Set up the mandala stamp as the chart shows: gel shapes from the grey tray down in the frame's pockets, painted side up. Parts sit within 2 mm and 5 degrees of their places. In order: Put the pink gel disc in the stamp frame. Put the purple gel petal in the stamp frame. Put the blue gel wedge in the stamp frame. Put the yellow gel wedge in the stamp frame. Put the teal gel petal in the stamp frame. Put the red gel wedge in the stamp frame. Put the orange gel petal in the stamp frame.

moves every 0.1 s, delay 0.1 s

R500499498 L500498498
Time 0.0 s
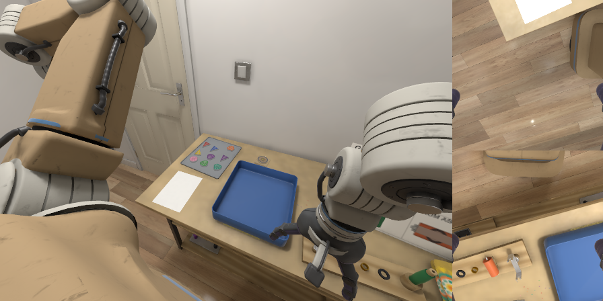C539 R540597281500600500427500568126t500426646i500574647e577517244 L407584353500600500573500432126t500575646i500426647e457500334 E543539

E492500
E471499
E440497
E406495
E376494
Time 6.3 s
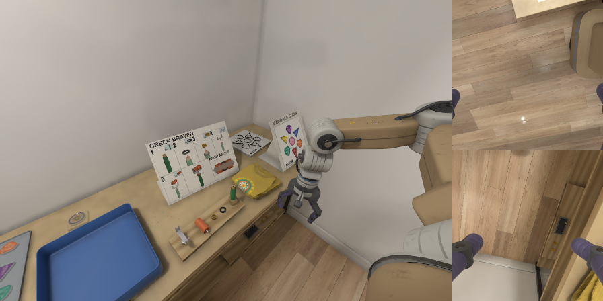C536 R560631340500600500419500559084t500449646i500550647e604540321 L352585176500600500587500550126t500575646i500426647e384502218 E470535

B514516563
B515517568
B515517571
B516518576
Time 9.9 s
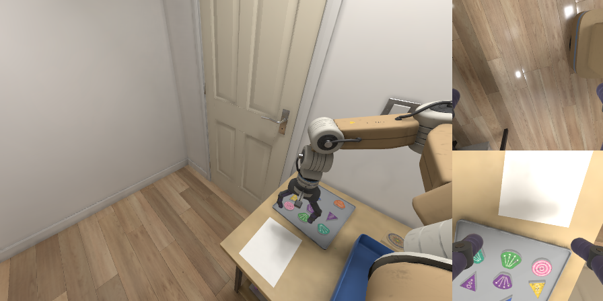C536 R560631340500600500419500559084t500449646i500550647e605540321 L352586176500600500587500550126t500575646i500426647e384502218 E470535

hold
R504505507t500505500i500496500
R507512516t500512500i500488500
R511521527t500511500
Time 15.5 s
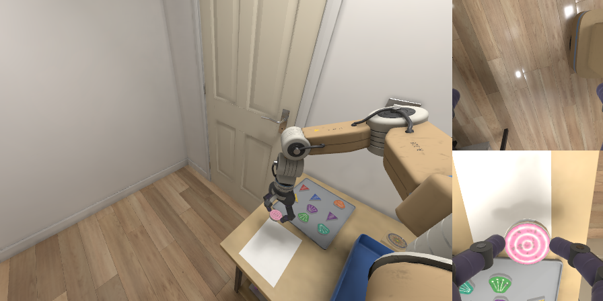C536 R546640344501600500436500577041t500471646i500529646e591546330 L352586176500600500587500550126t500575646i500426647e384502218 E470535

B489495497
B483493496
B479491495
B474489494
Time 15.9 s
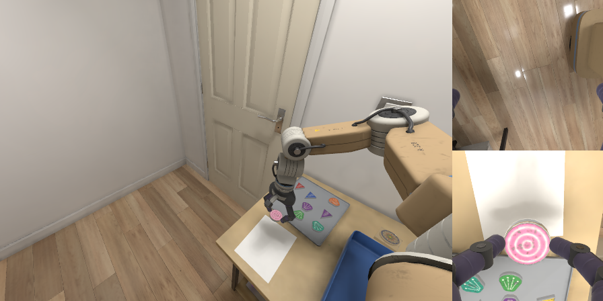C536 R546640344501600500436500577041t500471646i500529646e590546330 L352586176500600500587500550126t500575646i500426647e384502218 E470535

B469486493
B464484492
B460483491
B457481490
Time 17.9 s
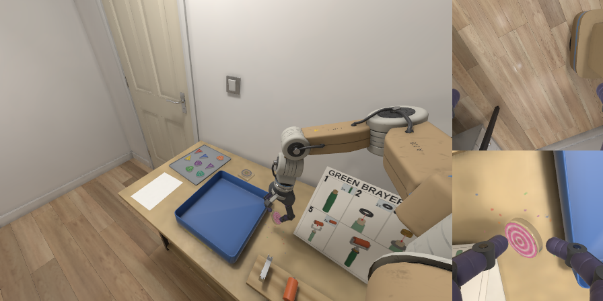C536 R546640344501600500436500577028t500476644i500521645e587546332 L352586176500600500587500550126t500575646i500426647e381502219 E470535

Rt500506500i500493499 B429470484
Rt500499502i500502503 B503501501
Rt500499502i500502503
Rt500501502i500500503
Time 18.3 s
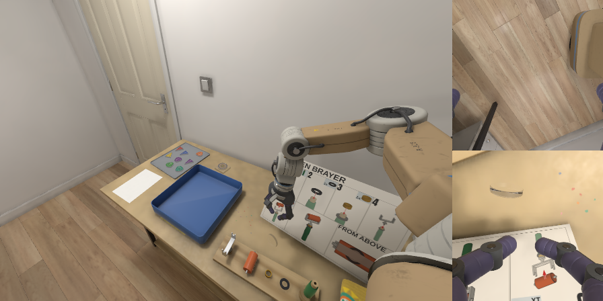C534 R541639348497600502437497577019t500480645i500516645e583547336 L348583179497600502587502550126t500575646i500426647e376504226 E470535

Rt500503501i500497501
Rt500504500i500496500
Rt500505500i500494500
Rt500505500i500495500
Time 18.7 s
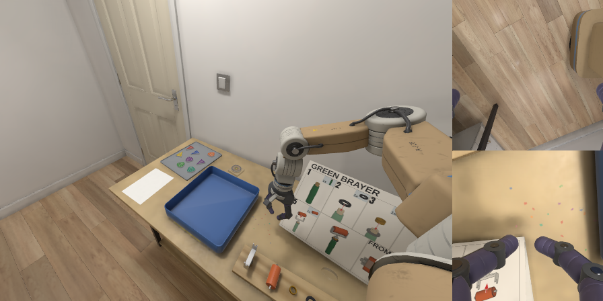C536 R548640344502600499436502577014t500484646i500514647e594546327 L353587176501600499587499549126t500575646i500426647e389502215 E470535

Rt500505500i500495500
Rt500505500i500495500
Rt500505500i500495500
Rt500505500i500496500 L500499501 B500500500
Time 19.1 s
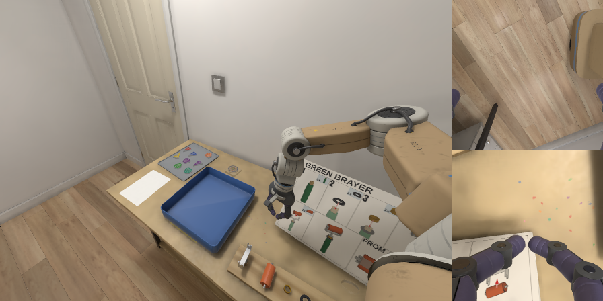C536 R546640345501600500436500577001t500490646i500508647e591546330 L351586176500600500587500550126t500575646i500426647e384502218 E470535

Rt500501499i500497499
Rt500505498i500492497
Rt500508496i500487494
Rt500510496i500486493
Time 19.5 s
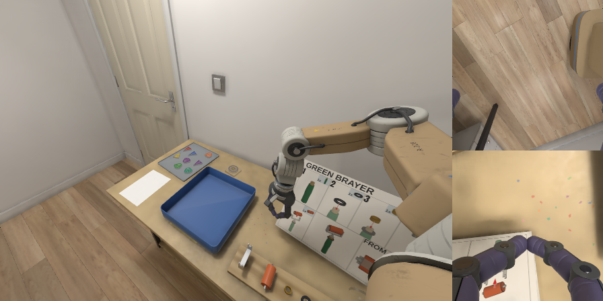C536 R546640344500600500436500577000t500493646i500505647e590546329 L352585176500600500587500550126t500575646i500426647e384502217 E470535

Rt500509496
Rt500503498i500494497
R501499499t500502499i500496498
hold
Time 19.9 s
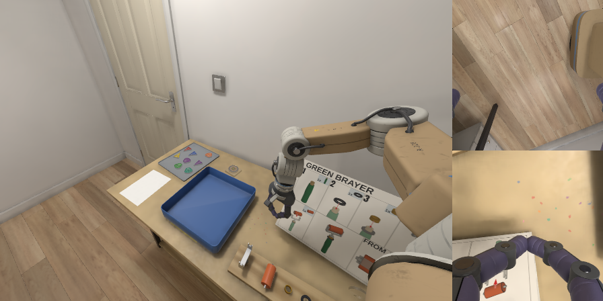C536 R546640344501600500436500577000t500493646i500505647e591546330 L352586176500600500587500550126t500575646i500426647e384502217 E470535

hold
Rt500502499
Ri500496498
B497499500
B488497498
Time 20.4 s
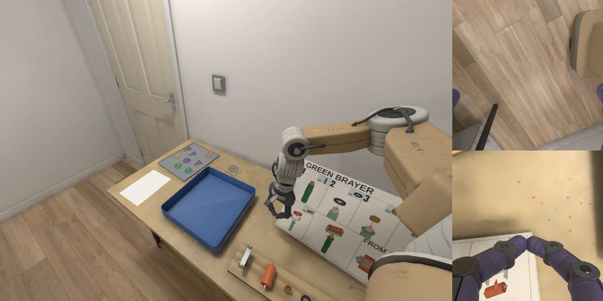C536 R546640344500600500436500577000t500492646i500505647e591546330 L352586176500600500587500550126t500575646i500426647e384502217 E470535

B476493497
B464489495
B452486494
B444485493
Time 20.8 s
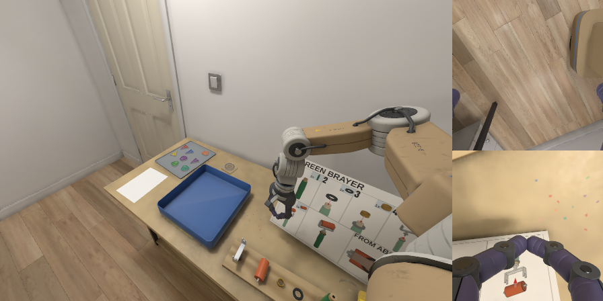C536 R547640343501600500436501577000t500492646i500505646e593546328 L352586175501600500587500550126t500575646i500426647e385502216 E470535

B439483492
B437482492
B437482492
B442484493
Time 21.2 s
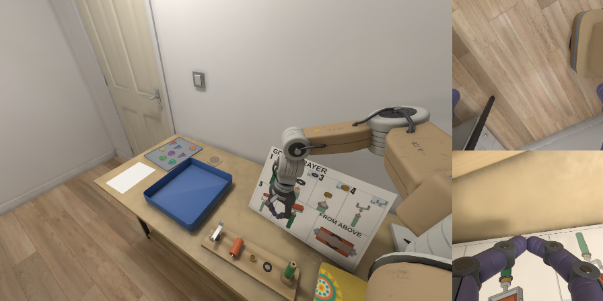C536 R546640344500600500436500577000t500492646i500505646e591546329 L352586176500600500587500550126t500575646i500426647e384502217 E470535

R500499500 B449486493
B460488495
B472491496
B485496498
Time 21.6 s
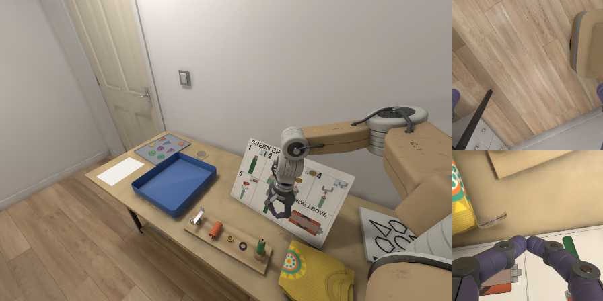C536 R545640345500600500436500577000t500492646i500505646e589546331 L351586177500600500587500550126t500575646i500426647e383502219 E470535

hold
Ri500497498
hold
hold
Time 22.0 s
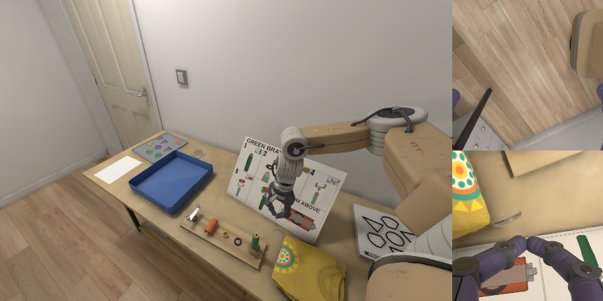C536 R546640345500600500436500577000t500492646i500505646e590546330 L351586177500600500587500550126t500575646i500426647e384502218 E470535

hold
hold
hold
R501499498500493500500
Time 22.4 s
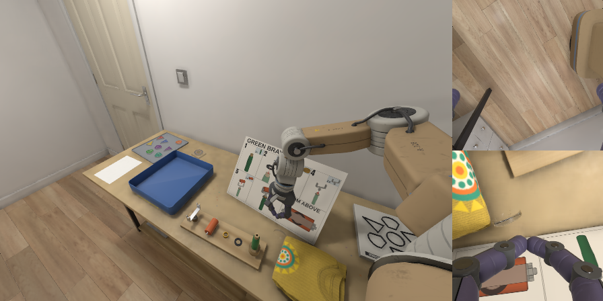C536 R546640344500600500436500577000t500492646i500506646e591546330 L352586176500600500587500550126t500575646i500426647e384502217 E470535

R502499497500484500500t500497500i500502500
R502500495500475500500t500483501i500517502
R503501494500470500500t500471500i500530501
R503503493500465500500t500473500i500530500
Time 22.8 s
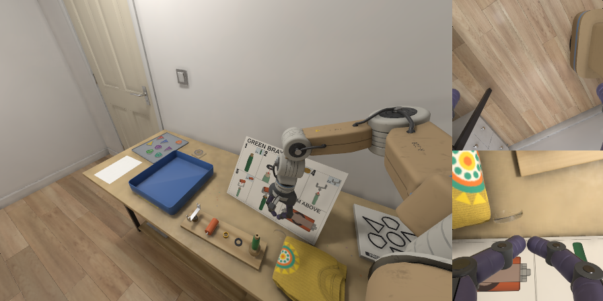C536 R546640343501600500423500563007t500487646i500510647e591546329 L352586176500600500587500550126t500575646i500426647e384502217 E470535

R503504493500462500500i500519499
R503505493500461500500t500495500
R503506493500460500500e500500500
R503507493500460500500e500500500
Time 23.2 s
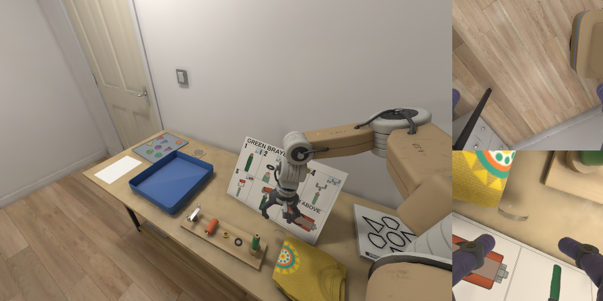C536 R547642341500600501401500516061t500460646i500538647e592547329 L352586176500600500587500550126t500575646i500426647e384502217 E470535

R503507493500461501500
R503508492500461500500t500501500i500499500
R503508493500462500500
R503508494500464500500e498501501
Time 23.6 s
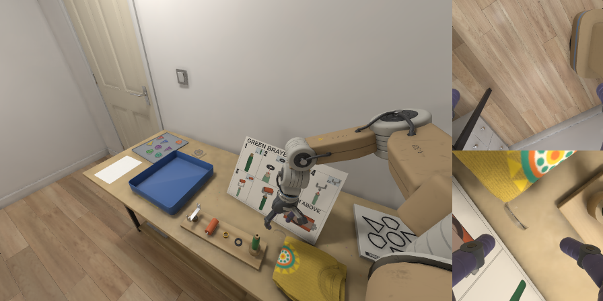C536 R548645339500600501406500467062t500461646i500539647e593547328 L352586176500600500587500550126t500575646i500426647e384502217 E470535

R503508494500467500500e498500501
R502507494500472500500e499500501
R502507495500478500500
R501511497500487500500
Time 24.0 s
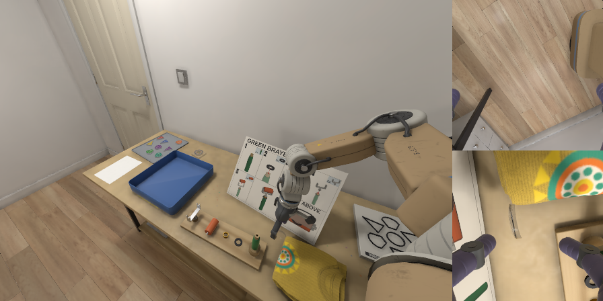C536 R549649336500600500436500423060t500461646i500538647e592548329 L352586176500600500587500550126t500575646i500426647e384502217 E470535

R501515499
R501517499
R501515498
R500510497
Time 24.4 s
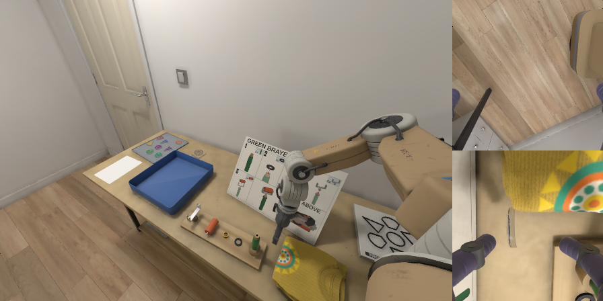C536 R549655335500600500445500416060t500461646i500538647e591551329 L352586176500600500587500550126t500575646i500426647e384502217 E470535

R498507495
R497503494
R497500493
R497499493
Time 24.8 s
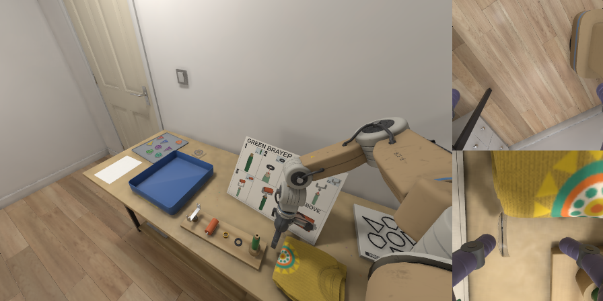C536 R548659334500600500445500416060t500461646i500538647e589553330 L352586176500600500587500550126t500575646i500426647e384502217 E470535

R497499492
R498499493
R498499494
hold
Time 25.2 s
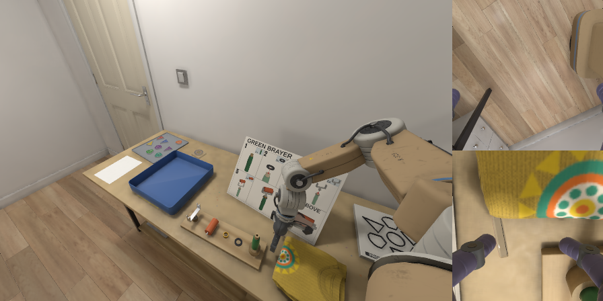C536 R547659331500600500445500416060t500461646i500538647e588554330 L352586176500600500587500550126t500575646i500426647e384502218 E470535

hold
hold
hold
hold
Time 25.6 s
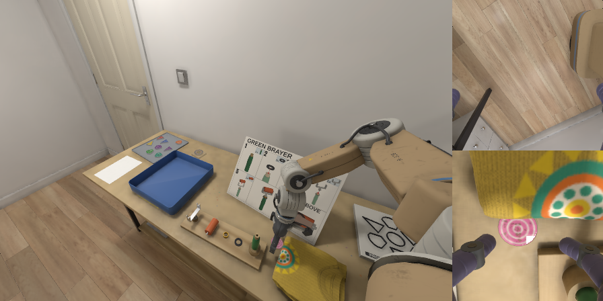C536 R547659330500600500445500416060t500461646i500538647e588554330 L352586176500600500587500550126t500575646i500426647e384502218 E470535

R502499499
hold
hold
hold
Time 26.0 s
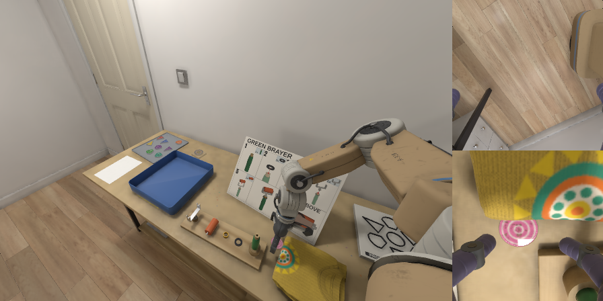C536 R547659330500600500445500416060t500461646i500538647e588554330 L352586176500600500587500550126t500575646i500426647e384502218 E470535

R503502502t500503499i500496499
R505505504t500511498i500484497
R506507504t500505499i500493499
R505509503t500498501i500503501
R503510501
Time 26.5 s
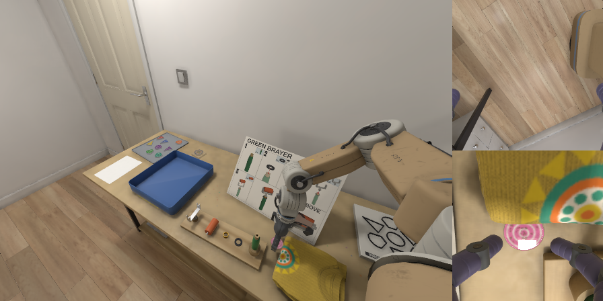C536 R548661332500600500445500416043t500469645i500528645e589555330 L352586176500600500587500550126t500575646i500426647e384502218 E470535

R501510500i500505501
R500509499
R500506499500500501500
R500503499
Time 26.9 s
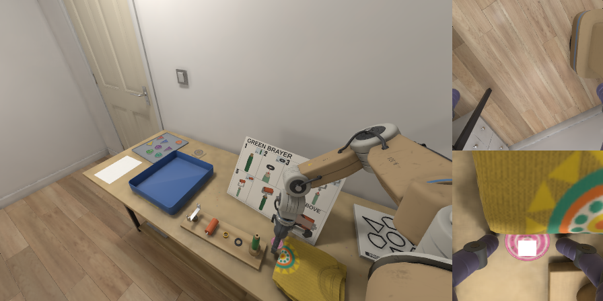C536 R549666332500600500445500416054t500464646i500535647e588557330 L352586176500600500587500550126t500575646i500426647e384502217 E470535

hold
hold
Rt500505500i500495500
hold
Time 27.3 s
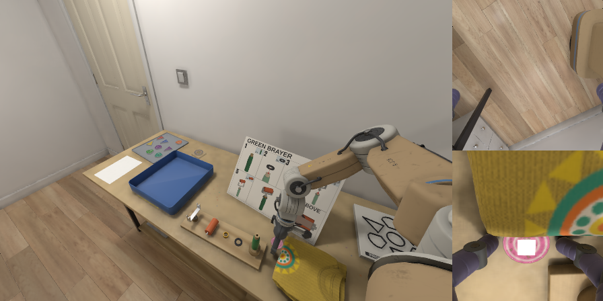C536 R549667332499600500445500416054t500464646i500535647e588558330 L352586176500600500587500550126t500575646i500426647e384502218 E470535

Rt500505500
Rt500506500i500495500
Ri500495500
Rt500501500i500499500
Rt500504499i500494499
Rt500508498i500488498
Rt500510497i500486496
hold
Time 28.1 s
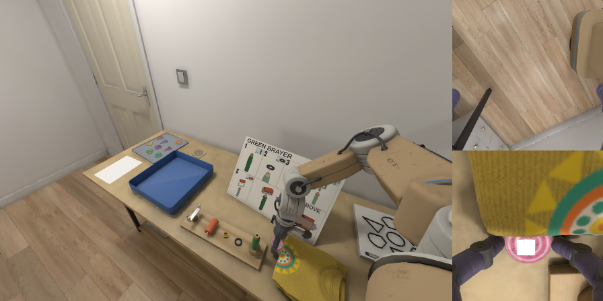C536 R549666332499600500445500416043t500470646i500530647e588558330 L352586176500600500587500550126t500575646i500426647e384502218 E470535

Rt500509498i500485497
Ri500486497
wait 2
R499497501
R498494502
R497487502
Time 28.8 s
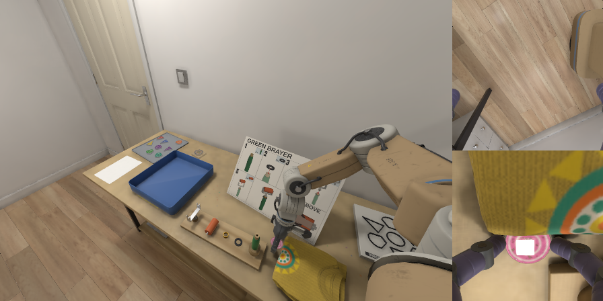C536 R548666333499600500445500416041t500471646i500529646e588558330 L352586176500600500587500550126t500575646i500426647e384502218 E470535

R497481501500502500500
R497475500500512500500e501485502
R499472500500523500500
R501472500500536500500
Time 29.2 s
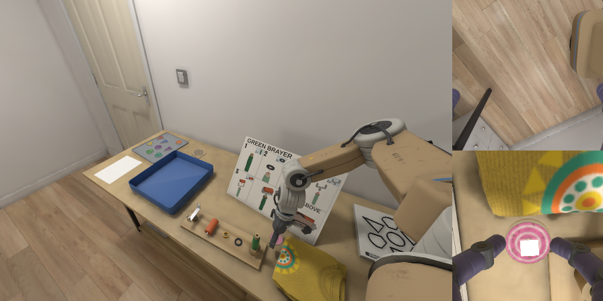C536 R547658333499600500436500423041t500471646i500529646e589554330 L352586176500600500587500550126t500575646i500426647e384502217 E470535

R503475500499544500500
R505477501499548500500
R507479503500549499500
R508481503500550499500
